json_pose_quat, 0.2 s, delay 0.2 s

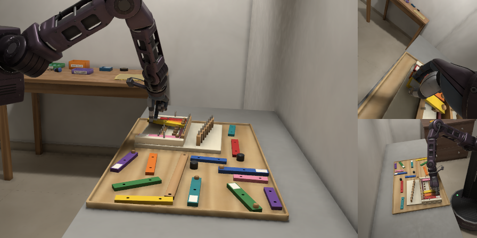R 426 -321 51, -4 7 -100, 91 42 -1, 19, tips 13 21 105, 20 53 106, 6 53 105, -9 33 50, -18 35 43. Base. Camera -559 -1074 401, 80 53 -27, 56 -83 4
{"arm": {"position": [0.426, -0.321, 0.051], "rotation": [0.035, -0.536, -0.843, -0.018], "gripper": 0.019, "thumb": [0.013, 0.021, 0.105], "index": [0.020, 0.053, 0.106], "middle": [0.006, 0.053, 0.105], "ring": [-0.009, 0.033, 0.050], "little": [-0.018, 0.035, 0.043]}, "base": [0.000, 0.000, 0.000]}

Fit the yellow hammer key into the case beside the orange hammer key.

{"arm": {"gripper": 0.029, "thumb": [0.013, 0.015, 0.105], "index": [0.020, 0.060, 0.106], "middle": [0.006, 0.060, 0.105], "ring": [-0.009, 0.033, 0.051]}}
